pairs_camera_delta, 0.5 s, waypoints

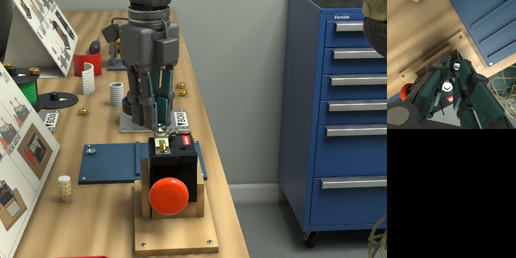R -68 -24 1038, 0 93 37, 72 -25 65, 16. Camera 525, 0 -93 -38

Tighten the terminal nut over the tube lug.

position x=+3 y=-1 z=+2 rotation rx=+0.3 ry=+8.5 rz=+3.5 grip=+15
